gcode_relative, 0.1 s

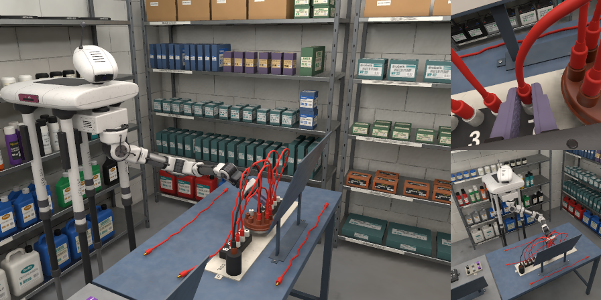R 928 186 88, 86 -1 -52, -2 -100 -2, 15. Base. Camera 1479 -1237 835, -45 84 -31, 88 47 -1

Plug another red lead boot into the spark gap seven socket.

G91 G1 X0.0 Y0.0 Z-2.7 A0.1 B0.7 C0.0 S0.3
